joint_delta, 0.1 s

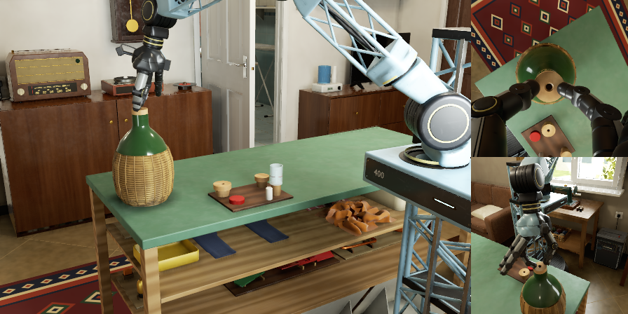R joints 29 44 -39 74 38 59 46, 612 -645 322, 23 -17 -96, -49 -87 4, 24, tips 0 -26 176, 30 125 157, 0 21 177, -30 123 158. Torso joints 509. Base. Camera 992 850 612, -41 -86 -30, -90 43 -1

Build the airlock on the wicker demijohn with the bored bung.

R505499502491500515504506t500500499i500501500m500507504r500502499 B500500500
